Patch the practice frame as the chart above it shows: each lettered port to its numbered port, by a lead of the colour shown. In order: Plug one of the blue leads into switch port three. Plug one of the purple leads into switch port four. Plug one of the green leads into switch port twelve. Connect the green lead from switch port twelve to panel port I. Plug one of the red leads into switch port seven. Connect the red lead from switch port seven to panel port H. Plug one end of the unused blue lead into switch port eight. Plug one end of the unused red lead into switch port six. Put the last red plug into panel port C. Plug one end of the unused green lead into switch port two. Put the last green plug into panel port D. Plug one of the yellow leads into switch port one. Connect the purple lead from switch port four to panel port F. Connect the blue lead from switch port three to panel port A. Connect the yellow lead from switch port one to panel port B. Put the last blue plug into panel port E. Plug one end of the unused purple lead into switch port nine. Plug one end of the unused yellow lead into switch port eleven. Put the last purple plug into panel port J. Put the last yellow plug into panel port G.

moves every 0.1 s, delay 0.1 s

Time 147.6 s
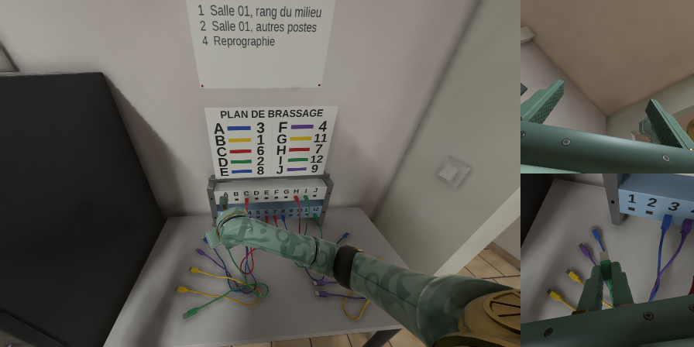C532 R468624352469579552586501551013e554601309 L404537232515401507577507436110e435616173 E475532

R511526541501527500500
R504537539501525500500e476498499
R500537535501521500500e474494502
R499528527501513500500
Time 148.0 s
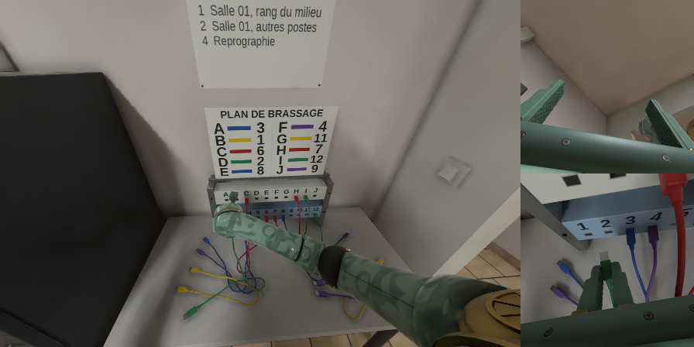C532 R473636371493579561599500512013e543600309 L404537232515401507577507436110e435616173 E475532

R499517519501506500500
R499507510
hold
hold
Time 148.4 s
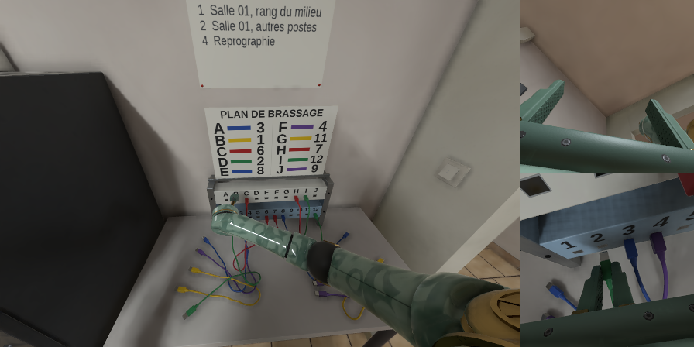C532 R472641376496579562600500506013e539598310 L404537232515401507577507436110e435616173 E475532

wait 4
R500500499
hold
R500500499
hold
hold
R500500501
R500499502499500500500
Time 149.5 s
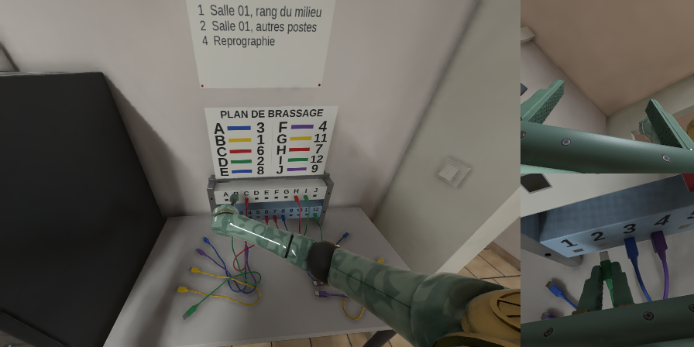C532 R472641376496579562600500506013e540598310 L404537232515401507577507436110e435616173 E475532

R500499503
R500499504
R500499504
R500499504
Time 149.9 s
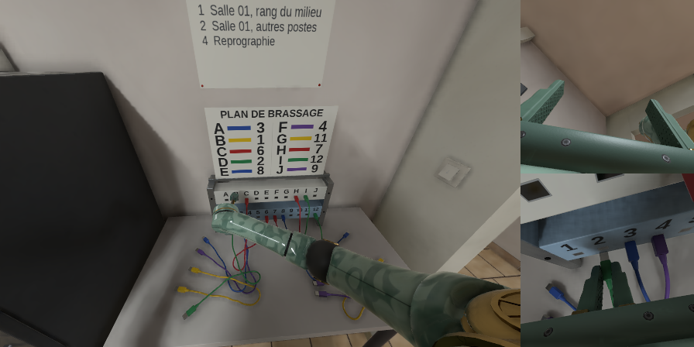C532 R472641377496579561600500506013e539597310 L404537232515401507577507436110e435616173 E475532

R500499505
R499499505
R500500505
R499500506
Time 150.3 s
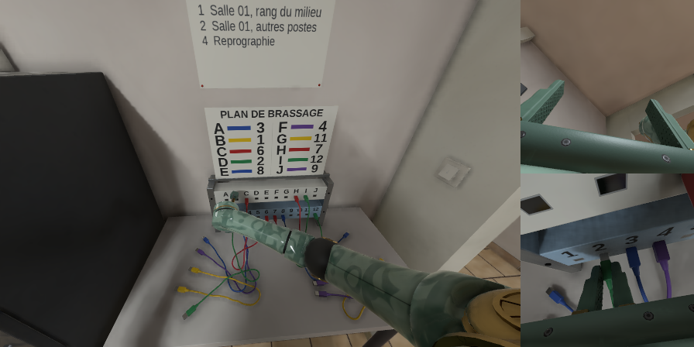C532 R472641379496579561600500506013e538596311 L404537232515401507577507436110e435616174 E475532

R499499506
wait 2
R500500503
R500500505
R500500507
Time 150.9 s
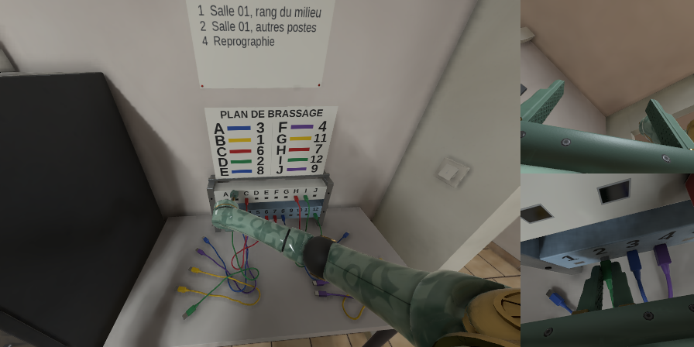C532 R472641380496580560600500506013e537595312 L404537232515401507577507436110e435616174 E475532

R499500509
R499500509
R499500507
R500500508
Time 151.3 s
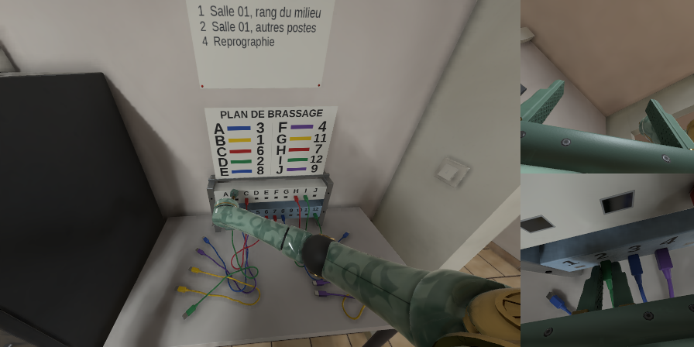C532 R472641382496580560600500506013e536594313 L404537232515401507577507436110e435616174 E475532

R500500509
R499500510
R499500511
hold
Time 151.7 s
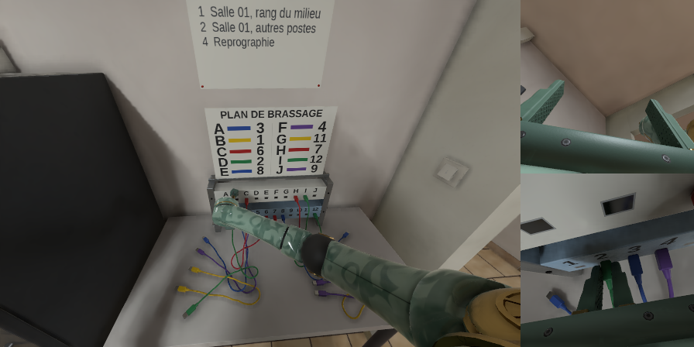C532 R472641383496581559600500506013e535594313 L404537232515401507577507436110e435616174 E475532

hold
R500500505
R500500499
R500500498
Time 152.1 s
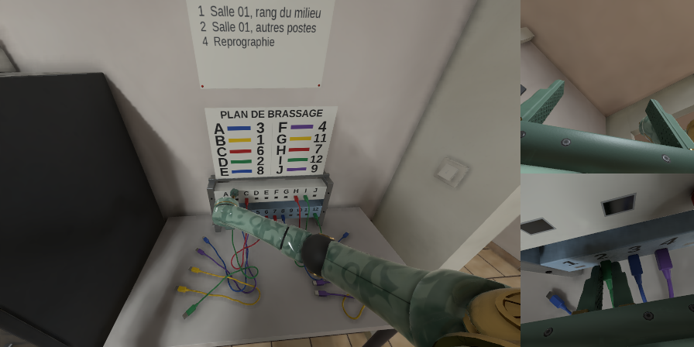C532 R472641381496580560600500506013e537595312 L404537232515401507577507436110e435616173 E475532

hold
hold
hold
R500500499500500500511
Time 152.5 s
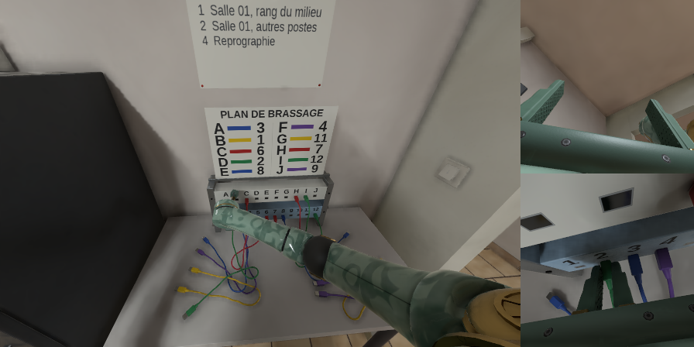C532 R472641381496579561600500506013e537595311 L404537232515401507577507436110e435616173 E475532

R500499498
R501493491500498500500
R502484483500495500500
R503472475499486500500e527505502
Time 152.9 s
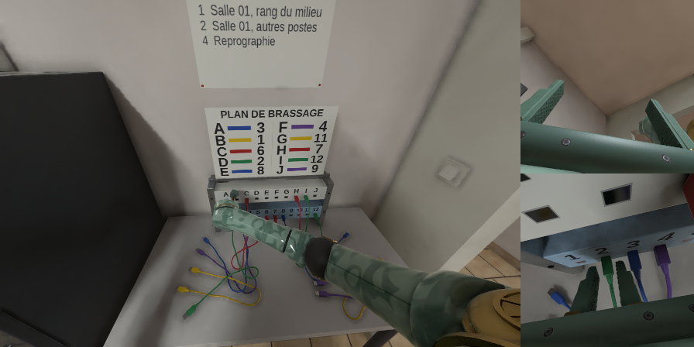C532 R472638378494579561600500510024e540597311 L404537232515401507577507436110e435616173 E475532

R503461471498478500500e534500506
R503454472498472499500e534494510
R502452474498468498500e530488513
R501454472497467498500e526484513
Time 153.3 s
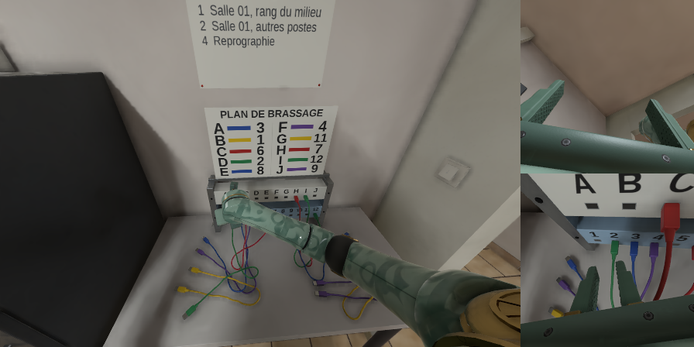C532 R473619366473581552589500546024e554595314 L404537232515401507577507436110e435616173 E475532

R499460467497467498500
R496476457498467498500
R494494450498467497500
R493507447498467497500
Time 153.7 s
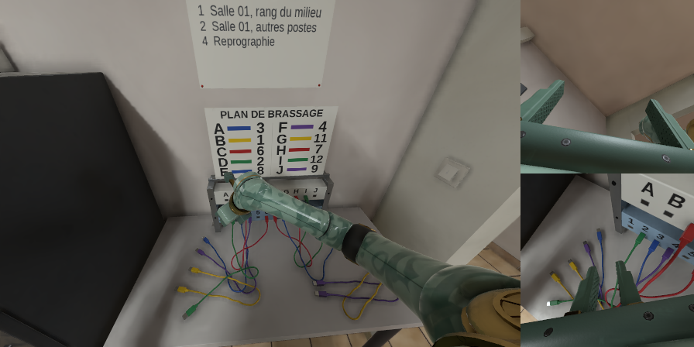C532 R471609349455583532558500582024e562591317 L404537232515401507577507436110e435616173 E475532

R492513447498466497500
R491518448498466497500
R490521450499467497500
R488525451499467497500e491513491
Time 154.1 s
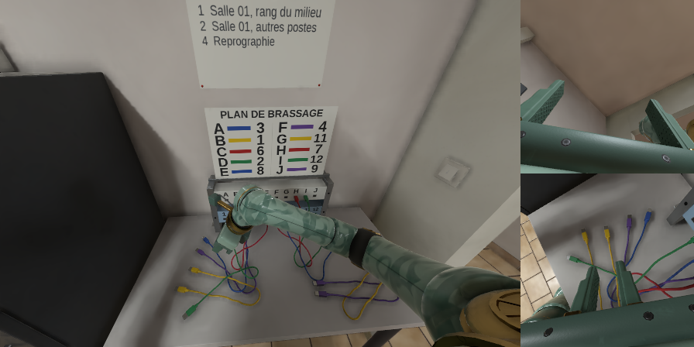C532 R468615330449586510518500598024e563593315 L404537232515401507577507436110e435616173 E475532

R486527454499467498500e486514490
R484531459500467498500e480513490
R481535465501468497500e474511491
R477539477501468497500e466508491
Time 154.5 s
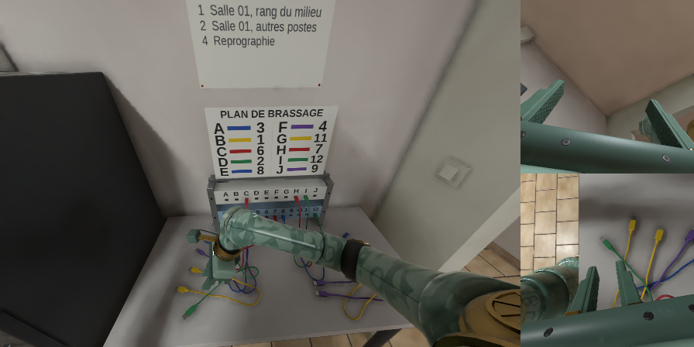C532 R460630310455588483465500594024e555599310 L404537232515401507577507436110e435616173 E475532

R474543490501468498500e460505491
R475543502501472498500e458501491
R479541510502477499500
R487532510502486500500
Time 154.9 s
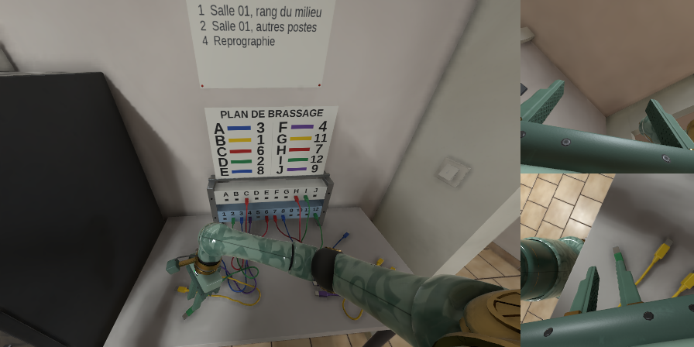C532 R450648309469589467430501571024e537600307 L404537232515401507577507436110e435616173 E475532

R494523506501495500500
R498511504
R500504502
hold
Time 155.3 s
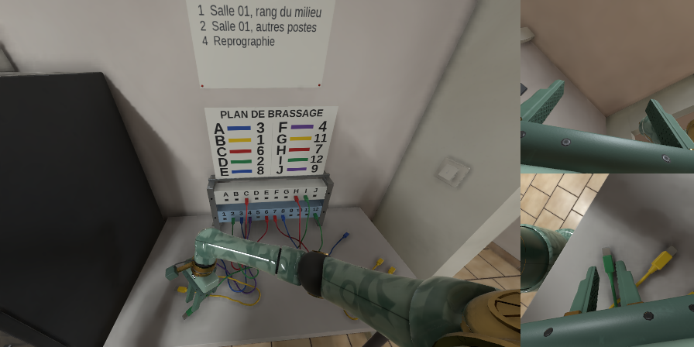C532 R448654310470589466426501568024e533601305 L404537232515401507577507436110e435616173 E475532

hold
hold
R500501499
R499503499500501500500
R499505498500502500500
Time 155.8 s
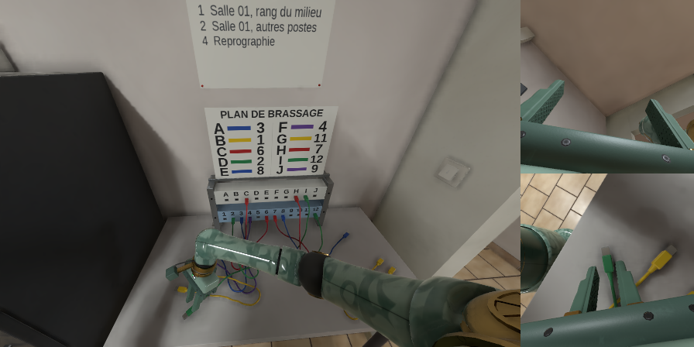C532 R448655310470589467427501568024e533601305 L404537232515401507577507436110e435616173 E475532

R499505498
R499504498500501500500
R499504499500501500500
R499505498
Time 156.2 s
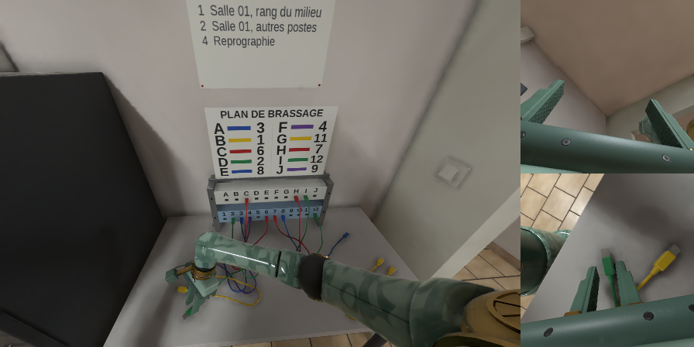C532 R448657309469589467428501570024e533602304 L404537232515401507577507436110e435616173 E475532

R499505498
R499504498
R499504499
R499505499
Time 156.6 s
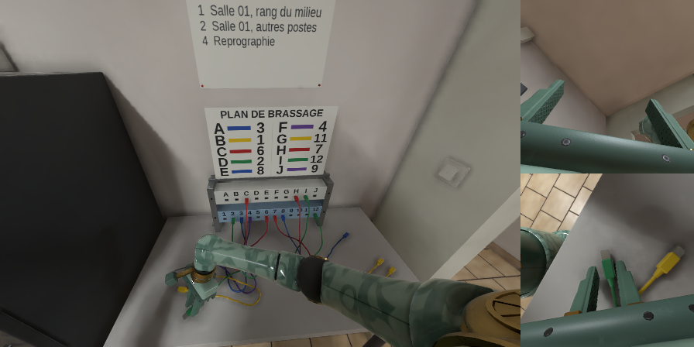C532 R447659309469589467428501570024e532602303 L404537232515401507577507436110e435616173 E475532

R500504500
R500502500
R500501500
hold
